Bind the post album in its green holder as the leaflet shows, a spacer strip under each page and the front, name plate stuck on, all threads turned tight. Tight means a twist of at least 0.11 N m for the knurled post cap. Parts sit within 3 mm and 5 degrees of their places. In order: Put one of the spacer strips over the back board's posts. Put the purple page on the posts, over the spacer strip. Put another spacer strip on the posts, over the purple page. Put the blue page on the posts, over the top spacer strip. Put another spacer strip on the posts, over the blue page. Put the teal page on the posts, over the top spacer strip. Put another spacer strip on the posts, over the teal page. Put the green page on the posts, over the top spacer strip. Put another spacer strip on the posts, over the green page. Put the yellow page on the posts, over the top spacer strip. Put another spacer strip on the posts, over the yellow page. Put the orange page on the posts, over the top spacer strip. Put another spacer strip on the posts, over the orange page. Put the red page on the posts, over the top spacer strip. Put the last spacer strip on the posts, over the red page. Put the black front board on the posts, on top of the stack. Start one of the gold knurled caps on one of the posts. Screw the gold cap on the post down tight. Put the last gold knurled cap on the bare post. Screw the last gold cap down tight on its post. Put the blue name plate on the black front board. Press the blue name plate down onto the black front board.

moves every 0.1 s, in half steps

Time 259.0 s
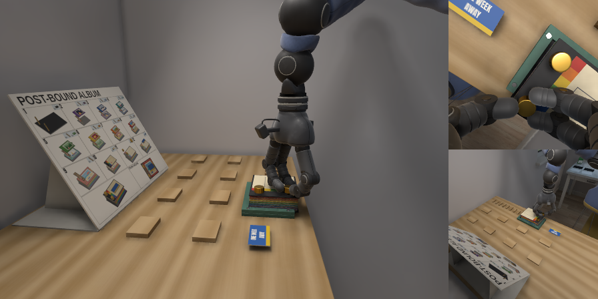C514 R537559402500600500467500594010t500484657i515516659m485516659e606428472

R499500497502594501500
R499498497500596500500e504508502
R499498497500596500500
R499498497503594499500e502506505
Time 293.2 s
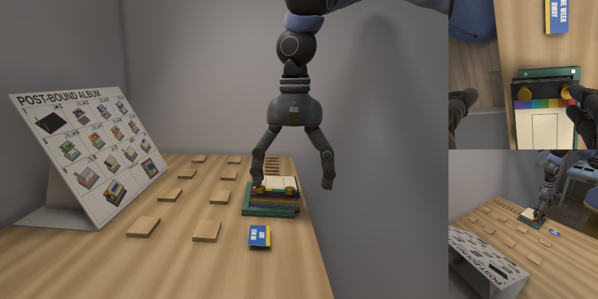C514 R537550403500600500403500525135t500420680i515577681m485578681e611429473

Rt500480497i500519497m500519497
Rt500492498
hold
R501494498t500505499i500495499m500495499
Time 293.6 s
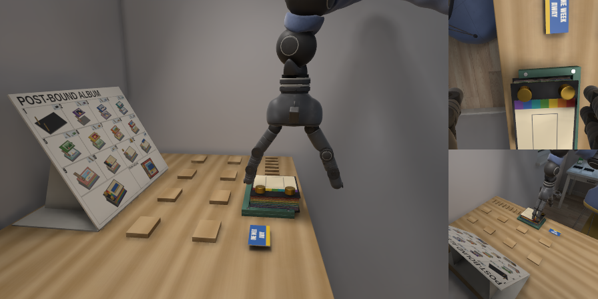C514 R537550403500600500403500525152t500408677i515590678m485590679e611429473

R501488498t500512500i500489500m500488500
R500482496t500511499i500489499
R497482492t500510499i500489499m500490499
R494484489500498500500t500507499i500489499m500490499
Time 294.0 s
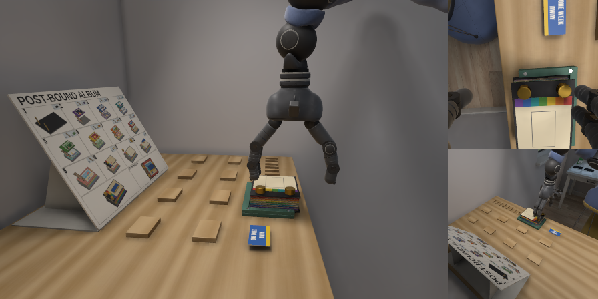C514 R537547402500600500403500525131t500422677i515575678m485576678e611428473

R491490485500490500500t500506500i500488500m500490500
R490494483500480500500t500506500i500487500m500489500
R491496481500470500500t500507500i500487500m500488500
R491496481500462500500t500507500i500487500m500489500e485494493
